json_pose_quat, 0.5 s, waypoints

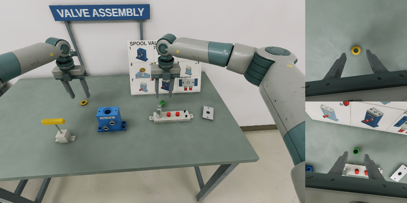R 689 -121 77, 0 0 -100, -3 -100 0, 56. L 747 316 61, 0 0 -100, -2 -100 0, 68. Camera 140 -7 559, 72 -7 -69, -10 -99 0
{"right": {"position": [0.689, -0.121, 0.077], "rotation": [0.001, 1.000, -0.013, 0.001], "gripper": 0.056}, "left": {"position": [0.747, 0.316, 0.061], "rotation": [0.000, 1.000, -0.012, 0.000], "gripper": 0.068}}

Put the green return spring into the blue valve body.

{"right": {"position": [0.692, -0.120, 0.032]}, "left": {"position": [0.747, 0.316, 0.062]}}
